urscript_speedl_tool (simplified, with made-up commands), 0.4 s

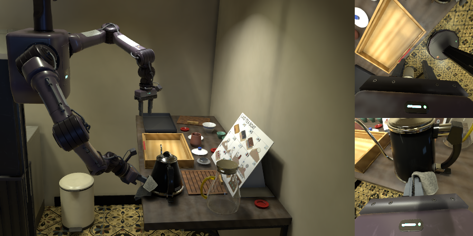R -93 730 1333, 72 58 39, 48 0 -88, 4. L -134 523 1665, 0 100 0, -71 0 -70, 46. Base. Camera 1640, 2 31 95, 100 -6 0

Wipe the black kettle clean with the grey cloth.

right: speedl(in_tool([0.001, 0.015, -0.001, 0.08, 0.01, -0.04]), a=5)
right: rq_move(242)
left: speedl(in_tool([0.000, 0.001, -0.001, 0.00, 0.00, 0.00]), a=5)
left: rq_move(149)
set_base([0.000, 0.000, 0.000])
